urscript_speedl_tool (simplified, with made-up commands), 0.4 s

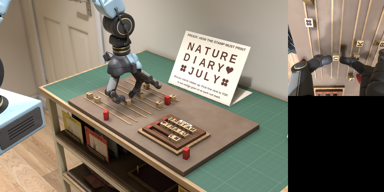R -92 650 1250, 3 100 2, 76 -3 65, 20, tips 0 -23 158, 30 125 157, 0 20 160, -30 124 157. Camera 695, -2 46 89, 100 5 0

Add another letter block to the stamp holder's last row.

speedl(in_tool([0.001, 0.001, 0.011, 0.00, 0.00, 0.00]), a=5)
rq_move(244)
set_thumb([0.000, 0.012, -0.002])
set_index([0.000, 0.000, 0.000])
set_middle([0.000, -0.017, 0.000])
set_ring([0.000, 0.000, 0.000])
